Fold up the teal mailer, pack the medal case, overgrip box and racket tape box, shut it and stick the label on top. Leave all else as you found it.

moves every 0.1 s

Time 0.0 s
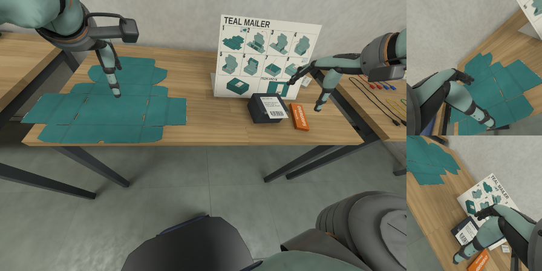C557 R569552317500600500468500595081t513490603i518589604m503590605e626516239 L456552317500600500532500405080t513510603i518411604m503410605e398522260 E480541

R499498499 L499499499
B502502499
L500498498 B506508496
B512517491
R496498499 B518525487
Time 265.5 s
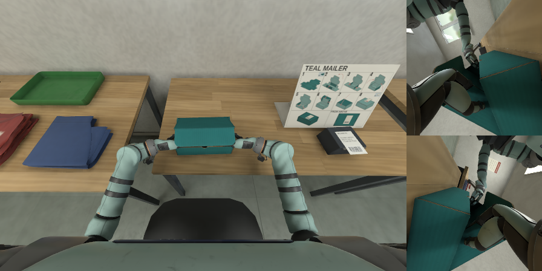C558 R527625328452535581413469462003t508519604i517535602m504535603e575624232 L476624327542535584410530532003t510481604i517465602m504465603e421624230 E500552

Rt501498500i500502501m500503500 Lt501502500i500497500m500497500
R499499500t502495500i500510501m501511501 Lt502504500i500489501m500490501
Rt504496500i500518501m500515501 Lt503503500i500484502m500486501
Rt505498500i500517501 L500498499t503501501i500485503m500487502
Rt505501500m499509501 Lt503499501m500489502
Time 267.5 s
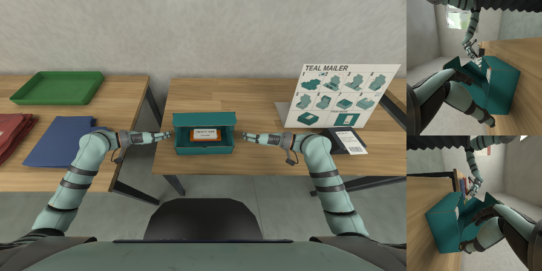C558 R548618322460568561410458489049t513508605i518570605m504570605e600614231 L454619325536571561407536513080t513509604i517415606m504413605e394610237 E500552

R502481507488514498500e509493510 L488489536486495511500
R502481508488514498500e510492513 L490489537486495511500
R501481508488514498500 L495489538487495511500
R501481508488514499500 L507493539487497510500
R501481508489514499500 L520498540486500509500
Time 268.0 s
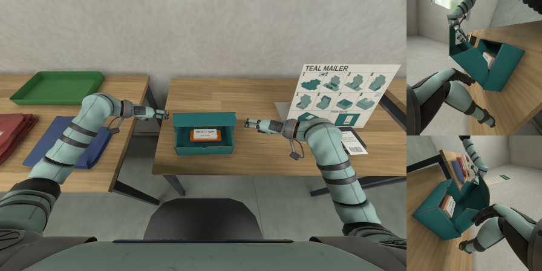C558 R550609326478583552410463523049t513509605i518570605m504570605e606609239 L451616346515590541402518499080t513509604i517417606m504413605e390595266 E500552

R500481507489514499500 L530502539486502508500
R498481507488514500500 L536505537487503507500
R494481507488514501500 L539509531489503506500
R490481505488514501500e500488531 L539514522490502505500
R486480504489515503500 L537521508493502504500
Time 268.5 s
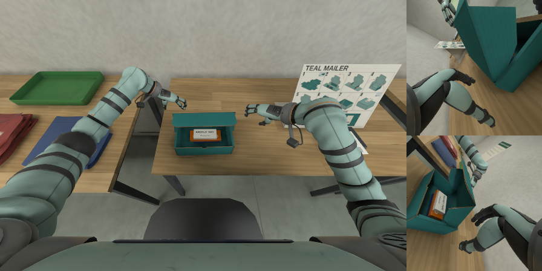C558 R547599330491593535420472553049t513509605i518570605m504570605e609601254 L468621364505598517400505500080t513509604i517417606m504412605e412585293 E500552

R481480503490515504500 L535527497495502503500
R476480502490514505500 L533529492496501503500
R472481502490514506500 L529525492497501503500
R471481502490515507500 L516513495
R471481501490515507500e480487535 L505503498500500500500
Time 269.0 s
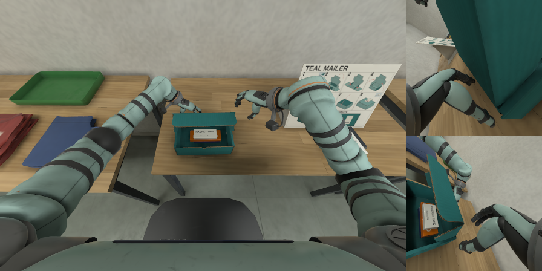C558 R534590332489598519442478578049t513509605i518570605m504570605e604593273 L483634362500600509400499502080t513509604i517417606m504412605e426587297 E500552

R469482500491514507500
R468484500492514507500
R466487499493515507500
R463493498495517508500
R459500496498517508500e463502519
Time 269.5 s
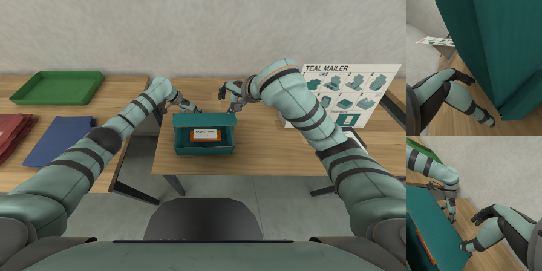C558 R516583332481598510470485594049t513509605i518570605m504570605e591586289 L484634362500600509400500502080t513509604i517417606m504412605e427587297 E500552

R457504495500517507500e458507515
R456505494500517507500e455508511
R462504494501514506500
R479502495501508503500
hold
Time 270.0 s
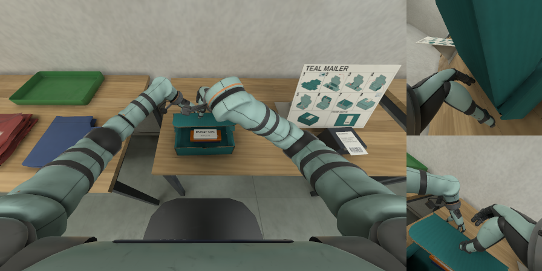C558 R497586330474595516497483598049t513509605i518570605m504570605e571589295 L484634362500600509400500502080t513509604i517417606m504412605e427587297 E500552

hold
R501498499
hold
R500502497 L499498497
R501511491 L500498493
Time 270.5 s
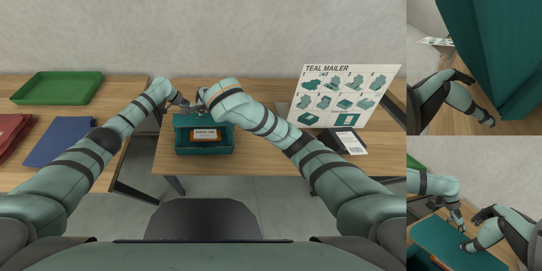C558 R496587330474595516497483598049t513509605i518570605m504570605e571590295 L484634361500600509400500502080t513509604i517417606m504412605e427587296 E500552

R501518485 L501498491
R502521482 L501498494
R501525483
R501534486502500500500t500499499
R501538490505500500500 Li501495499
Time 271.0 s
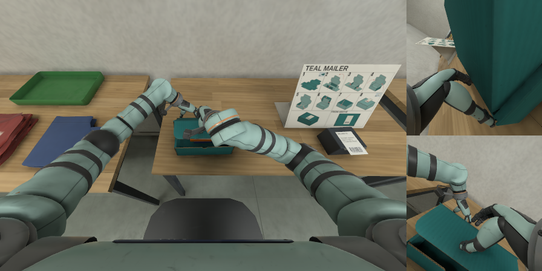C558 R497601322474595517497481598048t513509605i518570605m504570605e575598287 L484634360500600509400500502080t513509604i517417606m504412605e425589295 E500552

R501532497509500501500e519505489 Li501495498
R500523502512499501500 Li501495498
R500513504512499500500t499504500 Li501496499
R500507504512500500500i500499500
R500504504512500501500t500509501i500496500m500498500
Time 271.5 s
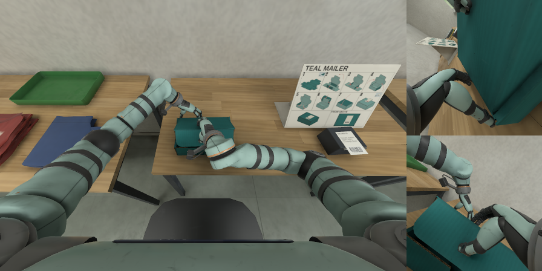C558 R497612323473589536497462592052t513505604i518570605m504570605e582600283 L484634360500600509400500502080t513509604i518411604m504412605e425588296 E500552

R500504504509500501500t500510501
R500507506503500500500t500509500 Li500501500
R500509506498500500500t500506500e502495504
R500508504t500503500i500500499 Li501501500
R501507502499501500500t500501500i500501500m500501500 Li501500500
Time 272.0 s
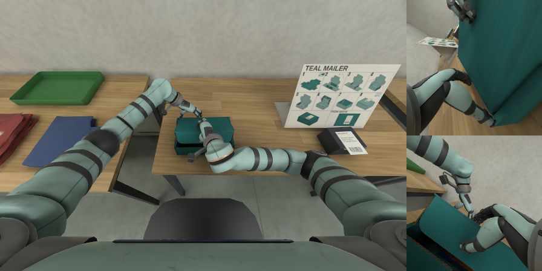C558 R496616325472587540497457590047t513508605i518567605m504569605e583599283 L484634360500600509400500502080t513509604i517413604m504412605e425588296 E500552

R501506500499501500500
R500505498498500500500t499502500i500502500
R500505497m500499500
R500504497t499507500i500498500m500497500 Li502500500
R500502499t500510500i500497500m500496500
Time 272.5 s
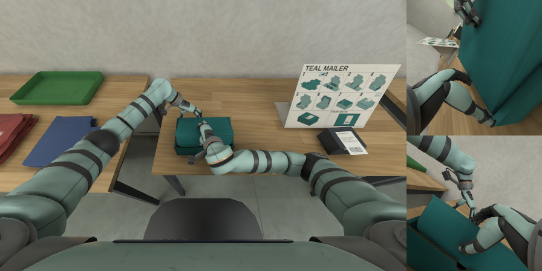C558 R497619324473588539497459591053t513505605i518569605m504573605e584601282 L484634360500600509400500502080t513509604i517413605m504412605e425588296 E500552

R500501500
Rm500495500 Li501500500
Rt500509500 Li501501500
R500500499500501500500t500506500i500498500m500496500 Li501502500
R499501495503501500500t500501500i500499500m500499500 Li501503501
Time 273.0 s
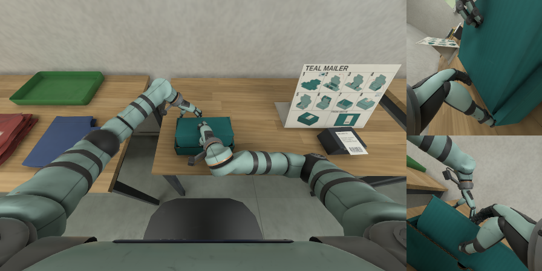C558 R497619323473587540497457590053t513506605i518569605m504573605e583601281 L484634360500600509400500502080t513509604i518415605m504412605e425588296 E500552

R498502491t500499500i500501500m500501500 Li501504501
R499503491495500500500t500499500e498502499 Li501505501
R500505493489500500500e498500501 Li500500501
R500506495486500500500t500501500e497500501 Li499495499
R500507497486500500500t500501500i500498500m500497500e497500501
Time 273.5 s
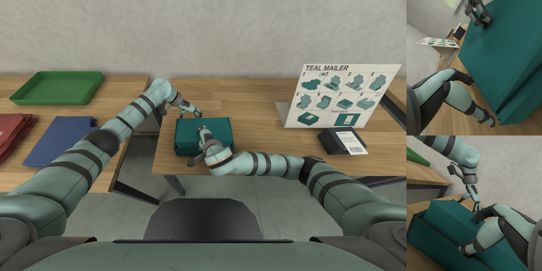C558 R496623319473592528498471596056t513505605i518571605m504577605e582603280 L484634359500600509400500502080t513509604i518416606m504412605e425588296 E500552

R500508498487500499500m500495500e497500501 Li499497499
R500509498489500499500e497500501
R500508498492500500500m500494500e499499501
R500507498495500500500e500499501
R500506498m499495500
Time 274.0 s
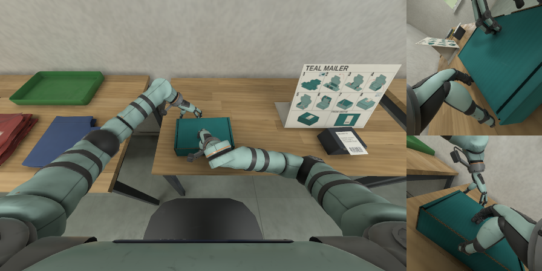C558 R496628318474596513497485599054t513506605i518570605m504574605e582603280 L484634359500600509400500502080t513509604i517413605m504412605e425588295 E500552

R500505499499500500500
Rm499496500
hold
hold
R503486500501500500500t499503500m499494501 L496482505500498496500t500494501i500503500m500504500
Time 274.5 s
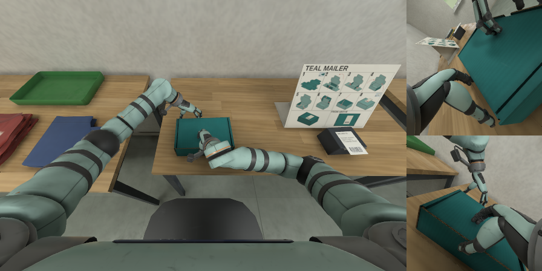C558 R496628318474596514497485599053t513506605i518570605m504573605e582603280 L484633360501600509400501502080t513509604i517413605m504413605e425588296 E500552

R507470501504499499500t500503500i500497500m499498501 L491466509500496492500t500488501i500509500m500509500
R512468504510498498500t500511499i500493500m500498500e510489507 L482464502499493490500t500487500i500510500m500512500
R516475505515497497500t501517498i499489499m500496499e518485506 L475469492499491489500t500490500i500508499m500512500
R518479506517497496500t500499500i500503500m500499500e522485503 L471475485498489489500t500490499i500508499m500512500
R518482506516497497500e522485501 L470480482497489489500t500489500i500511500m500512500
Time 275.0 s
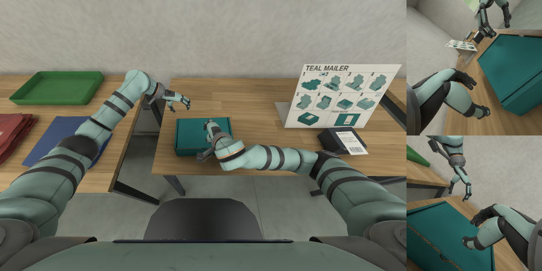C558 R505613322478591535491463592038t513516604i517565605m503569605e589598282 L472617358518598509403519485050t513492604i517428605m504430605e411588291 E500552

R512489503510498498500 L470482481497489488500t500494500i500511500m500505500
L472483482498490489500t500496500i500505500m500505500
R500498500 L482490489498494493500m500501500e486506483
Lt501489498i500506499m500505499e498504495
L500499499t500501500i500501500m500501500
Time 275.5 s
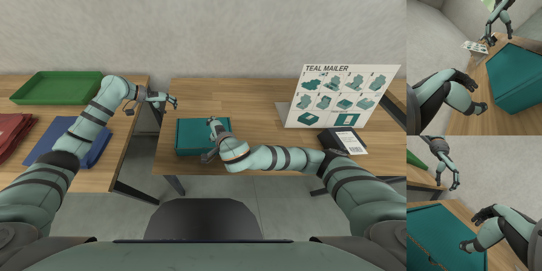C558 R506612323478589539490458590048t513509605i518570605m503570605e593595282 L463611353530595509409531473032t513482604i517438605m504437605e400591280 E500552

Lt500492499i500507499m500504499
Lt499503501i500498501m500500501
hold
R511499504500497499500t500505500i500495500m500495500 Lm500499500
R529499513500491498500 Lt500502500
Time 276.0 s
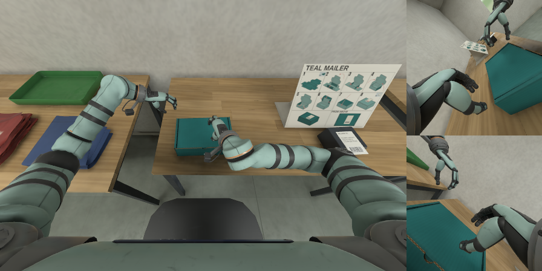C558 R510612325478590538486458590044t513511605i518568605m503567605e595593282 L463611352530595509409531474034t512484605i517437606m504437605e399591280 E500552

R542499519501487497500t500505500i500495500m500495500e553448494
R546499519501486497500m500499500e551444487
R546498514501486497500t500512498i500492499m500496499e544447480
R545497506501485496500t500502500i500499500m500499500e538453474
R543498497501486496500t500509498i500494499m500496499e532459470
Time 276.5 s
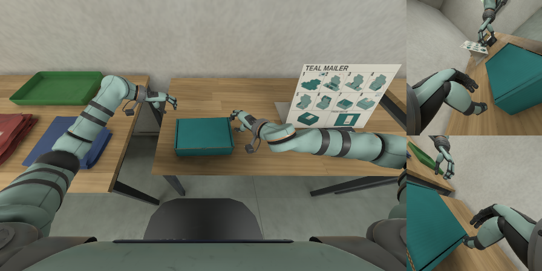C558 R534612332474590534460458581030t513519604i518561605m503563605e620566273 L463612352529595509409531474035t512485604i517437606m504437605e399591280 E500552

R540498488501487497500t500495501i500502501m500501501
R537499481501487497500m500501500
R535499478501488498500
R534499477501488498500
R534499477501488497500
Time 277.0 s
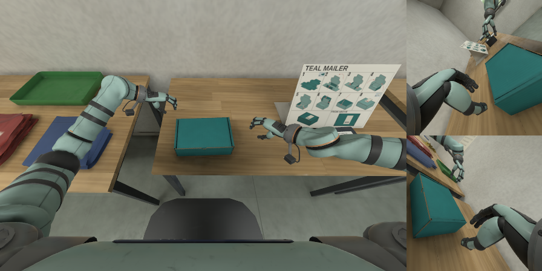C558 R554612321472591531440458568035t513515605i518563606m503563605e631550254 L463612353529595509409531474035t512485604i517437606m504437605e399591280 E500552

R526500482500491497500
R512500490500495499500
hold
hold
hold
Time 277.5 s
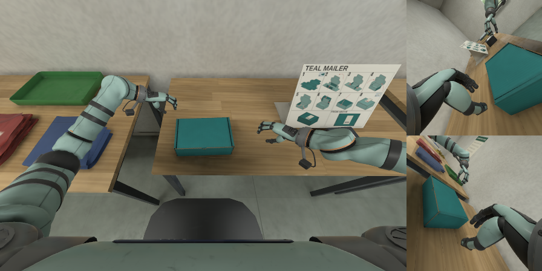C558 R559612318471591529435459564035t513515605i518563606m503563605e633545247 L463612353529595509409531474035t512485604i517437606m504437605e399591280 E500552

B496500500
B483500499
B469500499
B463500499
B467500498
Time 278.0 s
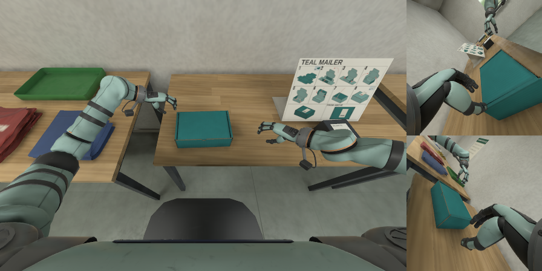C558 R559611318471591529435459564035t513515605i518563606m503563605e633545249 L463611352529595509409531474035t513485604i517437606m504437605e398591282 E500552

B480500499
hold
hold
hold
hold
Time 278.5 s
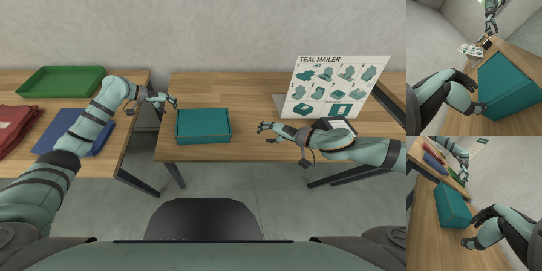C558 R559613318471592528435460565035t513515605i518563606m503563605e633545245 L463613352529595508409530473035t513485604i517437606m504437605e399591278 E500552

hold
hold
hold
hold
hold
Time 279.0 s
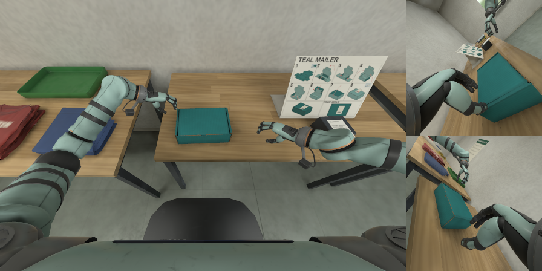C558 R559612318471591529435459564035t513515605i518563606m503563605e633546247 L463612353529595509409531474035t513485604i517437606m504437605e399591280 E500552

R502499500
R517500500502503501500
R533501503504506503500
R543503505505508504500
R549504507505509504500
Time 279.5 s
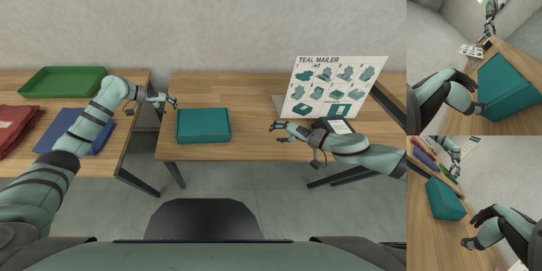C558 R574613321470588536443453567035t513515605i518563606m503563605e635552237 L463612353529595509409531474035t513485604i517437606m504437605e399591281 E500552

R550505507506509503500
R549505507506509503500
R549504507505510503500
R549503507505510503500e494528481
R548504504506509503500e493528483
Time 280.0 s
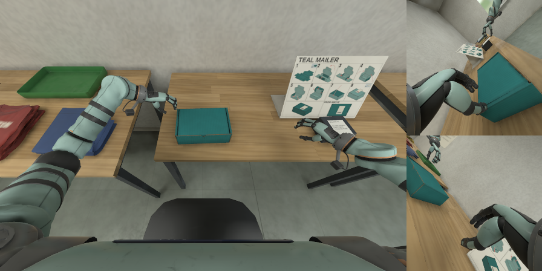C558 R601616325472582549458443571035t513515605i518563606m503563605e633565222 L463612353529595509409531474035t513485604i517437606m504437605e399591280 E500552

R548505500506509503500
R548504495506510503500
R547503489506510502500
R546503485507509502500
R545504482507509502500
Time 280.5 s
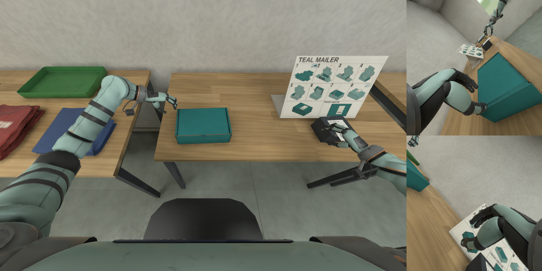C558 R628618321477574563473433569035t513515605i518563606m503563605e629575213 L463612353529595509409531474035t513485604i517437606m504437605e399591281 E500552

R544504480506509502500
R544504481506509502500
R545504481506509501500
R544504481506509501500
R542507485507510502500
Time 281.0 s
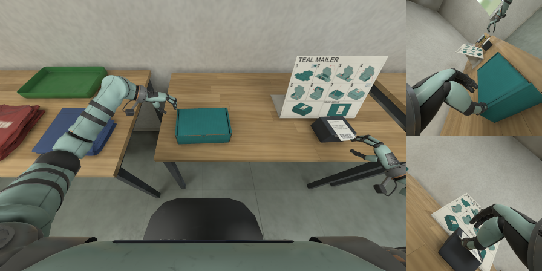C558 R653621311485566574487425565035t513515605i518563606m503563605e625582210 L463612353529595509409531474035t513485604i517437606m504437605e399591281 E500552

R540511492508511502500
R527518505507510501500
R511524519506509500500
R501518519504507500500
R498506509
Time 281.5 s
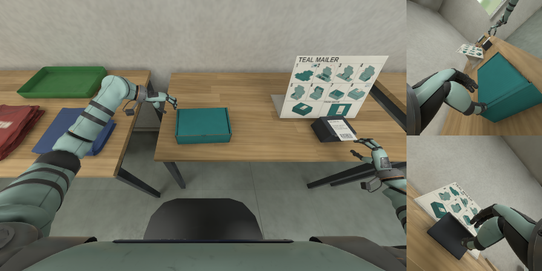C558 R663631315496557582498418557035t513515605i518563606m503563605e620594221 L463612353529595509409530474035t513485604i517437606m504437605e399591280 E500552

R498499501
hold
hold
hold
hold
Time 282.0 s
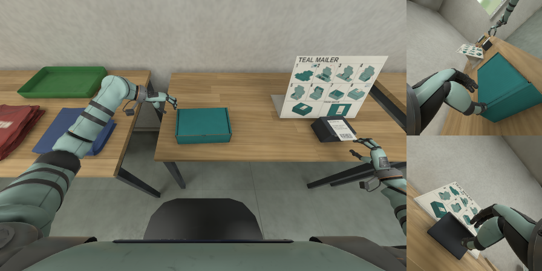C558 R663631316496557582498418557035t513515605i518563606m503563605e620594222 L463612353529595509409531474035t513485604i517437606m504437605e399591281 E500552

R498498501
hold
hold
R499497505t500503500i500497500
R499498512t500505500i500495500m500495501
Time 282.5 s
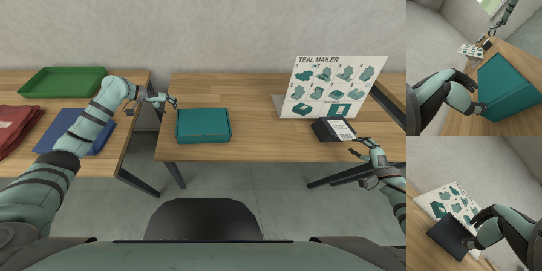C558 R663630318496557582498418557033t513516605i518561606m503563605e620594223 L463612353529595509409531474035t513485604i517437606m504437605e399591281 E500552

R499498516
R499498516500499500500m500495500
R499498515
R499497513
R499497507
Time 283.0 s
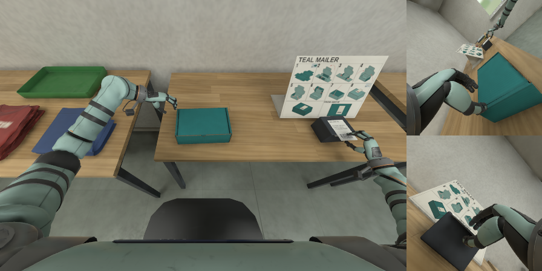C558 R663631326495557582497418557025t513520605i518558606m503558605e620595231 L463612353529595509409531474035t513485604i517437606m504437605e399591280 E500552

R499498502
hold
hold
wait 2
R499497498
hold
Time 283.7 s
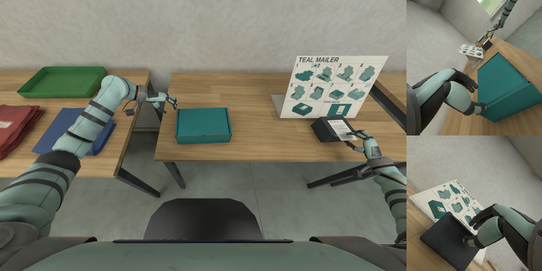C558 R663630326495558582497418557025t513520605i518558606m503558605e620595232 L463612353529595509409531474035t513485604i517437606m504437605e399591280 E500552

hold
hold
R499498499t500506500i500494500m500495500
hold
Rt500506500i500493500m500495500
Rt500506500i500493500m500495500
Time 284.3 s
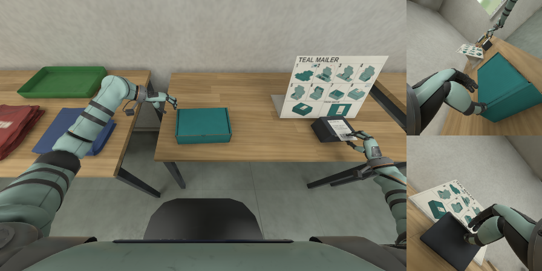C558 R663630326495558582497418557014t513526605i518551606m503553605e620594232 L463612353529595509409531474035t513485604i517437606m504437605e399591280 E500552

Rt500506500i500493500m500495500
Rt500506500i500493500m500495500
Rt500506500i500494499m500495500
Rt500507500i500498499m500495500
Rt500502499m500494500
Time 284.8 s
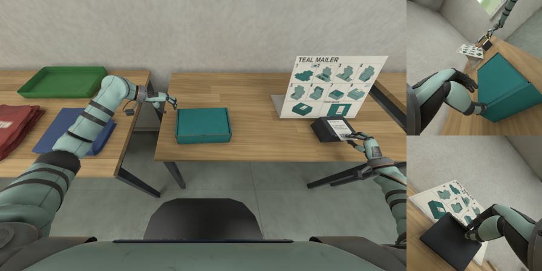C558 R663630326495557582497418557004t513530606i518547606m503547606e620595232 L463612353529595509409531474035t513485604i517437606m504437605e399591281 E500552

Rt500507498i499493498m500498499
Rt501510496i499490497m500497497
Rt501514495i499489496m501497497
R499498499
R499495499t501511496m501496498
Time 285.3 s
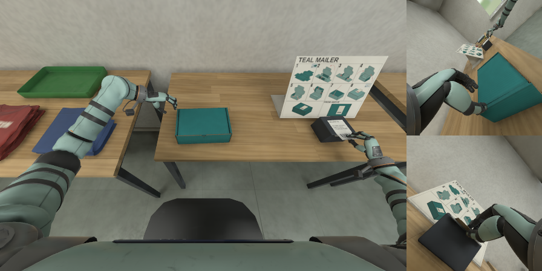C558 R663629326495557582497418557000t513535604i518545606m504546605e621594232 L463612353529595509409531474035t513485604i517437606m504437605e399591281 E500552

R499490498t501509497
R499483497i498489496
R499478495
R499476494
R499474493
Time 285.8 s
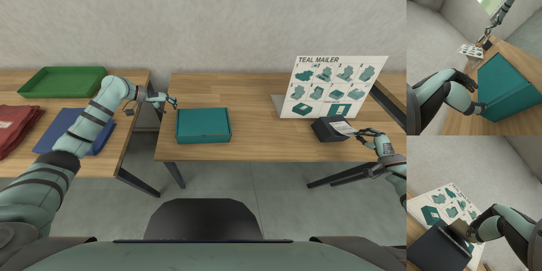C558 R663620325496558582497418558000t512535604i517543606m504545604e623591225 L463612353529595509409531474035t513485604i517437606m504437605e399591281 E500552

R500470492
R500468490
R500467488e504487481
R500470484
R499476481t502509497m499498500
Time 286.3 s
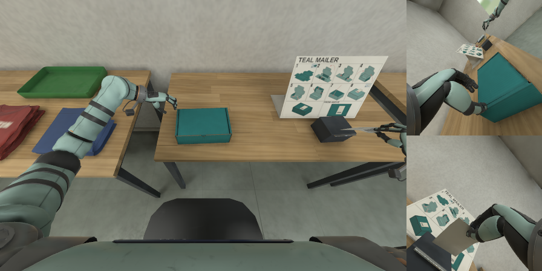C558 R663604318496558581497418558000t512535604i516543606m504545604e626583214 L463612353529595509409531474035t513485604i517437606m504437605e399591281 E500552

R499484484
hold
hold
R499498500
hold
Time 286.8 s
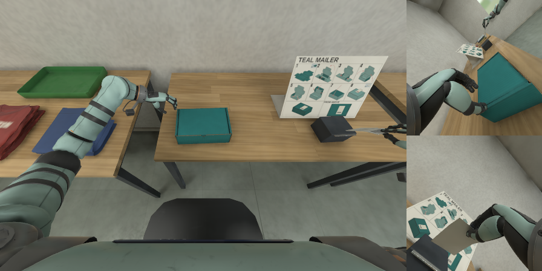C558 R663602315495558582497418558000t512535604i516542605m503545605e626581209 L463612353529595509409531474035t513485604i517437606m504437605e399591281 E500552

R487498501499500499500 L503500501499497498500t500494500i500508499m500505500
R466498505497500499500 L511502505496493495500t500489500i500513499m500511500
R452497508496500500500 L517503508493490493500t500488500i500514499m500511500
R448497509495500500500 L519504509493489492500t500489500i500505500m500510500
R448498509495499500500 L520504509494489492500t500497500i500504500m500505500
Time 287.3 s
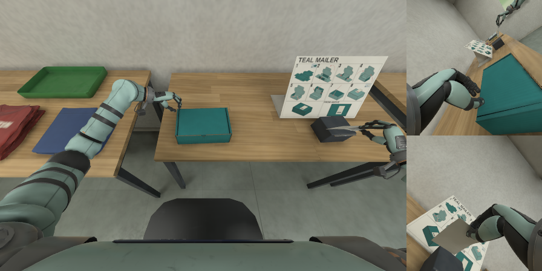C558 R642602319497563577497423563000t512535604i516542605m503545605e624580204 L471614357539592504418536457010t513472605i517449605m504450605e404594282 E500552

R448498509495499500500 L520504509494489492500t500496500m500504500
R448498508495500500500 L520504509495488491500t501494498i500505499m500502499
R447498508496500500500 L520504509496488491500t500498500i500502500m500501500
R447497509496499499500 L515503506497491493500t500495498i500503499m500502499
R448497509495499499500 L506501502t501490497i500506498m500504499
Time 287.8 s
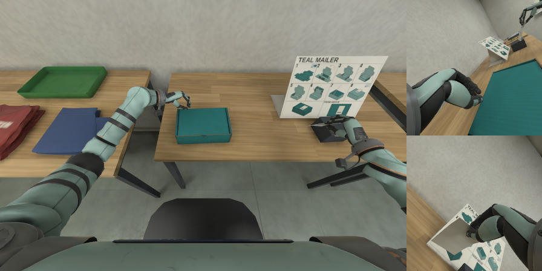C558 R614602325497570571497429570000t512535604i516542605m503545605e625579205 L482616361550586504433542439001t513467603i517454605m504453605e411599282 E500552

R448498509495499500500 Lt500501501i500499501m500500501
R448498509495500500500e507499527 L499498499500500500500
R448498509495500500500e505504531 Lm500498501
R449497508496500500500e500513533 L499499499i500499500
R449498508e493524533 Lt500501500
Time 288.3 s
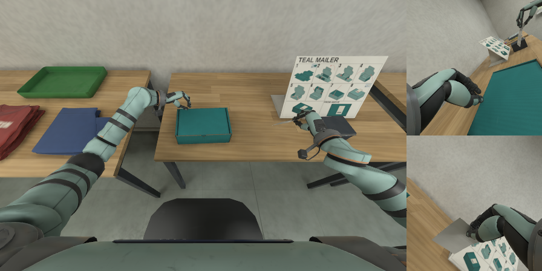C558 R585602330497576566497434575000t512535604i516542605m503545605e627582219 L482616361550586504433542439003t513469605i517452606m504453605e412599282 E500552

R449498508502499500500e483534532
R448498508504499500500e475540529
R448499508506500500500e468542528
R448499508507500501500
R448499508506499501500
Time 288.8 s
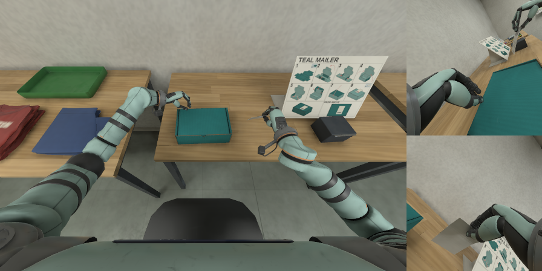C558 R557602336497569572498428569000t512535604i516542605m503545605e612604234 L482616361550586504433542439004t513469605i517452605m504452605e412599282 E500552

R448499508506499500500
R449499508507499500500e457526521
R449499507507499501500e458521520
R449499507507500501500e457517519
R449500508507500500500e457513518
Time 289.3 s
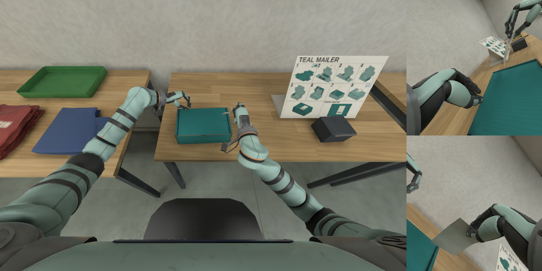C558 R529602341497559580498419559000t512535604i516542605m503545605e587619246 L482616361550586504433542439004t513469605i517452605m504452605e412599282 E500552

R449500508507499500500e458509517
R449500508507499501500e459506517
R449500508506500501500e459502517
R461499505505500500500
R482498501
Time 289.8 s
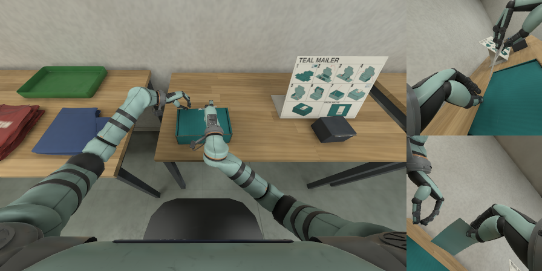C558 R504602345497550587498413550000t512535604i516542605m503545605e566621254 L482616361551586504433542439004t513469605i517452605m504452605e412599282 E500552

hold
R503499499500499501500
hold
R501499500
R500505503 L502498499
